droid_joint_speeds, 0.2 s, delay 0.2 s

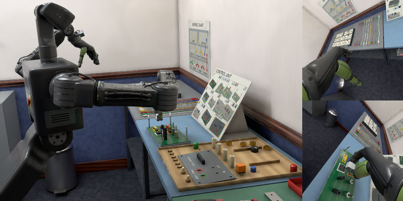R joints 82 20 -84 86 89 -55 -13, 497 58 111, 2 1 -100, 24 97 2, 16, tips 15 31 124, 24 61 125, 6 62 125, -10 43 56, -22 42 50. L joints 108 104 -65 117 86 -99 30, 300 502 321, -1 0 -100, -94 -35 1, 96, tips 15 12 123, 21 -106 124, 4 -106 125, -13 -107 122, -28 -104 102. Torso joints 359. Base. Camera -176 -1339 579, 40 88 -25, 90 -42 -5

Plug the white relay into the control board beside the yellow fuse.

[-0.15, -0.04, -0.05, -0.07, -0.10, 0.11, -0.05, 0.98, 0.000, 0.000, 0.000, 0.000, 0.000, 0.000, 0.000, 0.000, 0.000, 0.000, 0.000, 0.000, 0.000, 0.000, 0.000, 0.00, 0.00, 0.00, 0.00, 0.00, 0.00, 0.00, 0.00, 0.000, 0.000, 0.000, 0.000, 0.000, 0.000, 0.000, 0.000, 0.000, 0.000, 0.000, 0.000, 0.000, 0.000, 0.000, 0.000, 0.000, 0.000, 0.00]
